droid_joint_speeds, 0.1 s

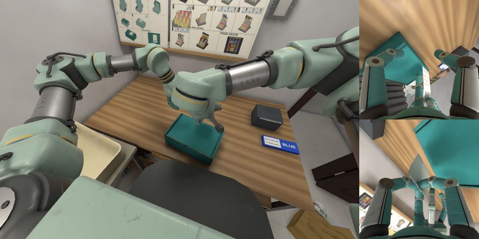R joints 109 1 -96 118 -149 124 144, 450 35 194, 60 -14 -79, -20 93 -31, 0, tips 0 -8 132, 7 4 132, -6 3 132. L joints 95 47 -91 105 -101 76 24, 519 136 147, 14 -45 -88, 96 -16 23, 72, tips 0 44 146, 38 -22 146, -38 -22 147. Torso joints 279. Base. Head 18 49. Camera 100 27 531, 62 21 -75, 31 -95 0

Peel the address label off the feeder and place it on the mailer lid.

[0.00, -0.01, 0.00, -0.01, 0.00, 0.00, 0.00, 1.00, 0.000, 0.000, 0.000, 0.000, 0.000, 0.000, 0.000, 0.000, 0.000, 0.00, 0.01, 0.00, 0.00, 0.00, 0.00, 0.00, 0.50, 0.000, 0.000, 0.000, 0.000, 0.000, 0.000, 0.000, 0.000, 0.000, 0.000, 0.000, 0.000, 0.00, 0.00, 0.00]
